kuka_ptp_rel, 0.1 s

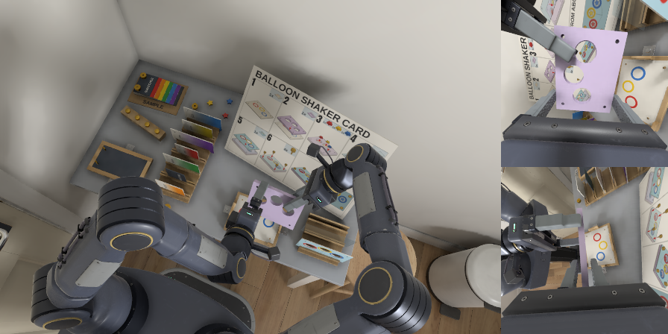R joints 16 46 20 77 -1 85 106, 466 -149 180, -44 50 -75, 86 0 -50, 24. L joints -51 54 3 119 68 -62 58, 440 -72 155, 87 1 -50, -50 -1 -87, 104. Torso joints 532. Base. Camera 177 -126 1109, 33 11 -94, 41 -91 4

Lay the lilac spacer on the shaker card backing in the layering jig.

R: PTP_REL {A1 -0.04, A2 -0.09, A3 -0.06, A4 -1.40, A5 0.06, A6 1.47, A7 -0.05}
L: GRIP(101.6)
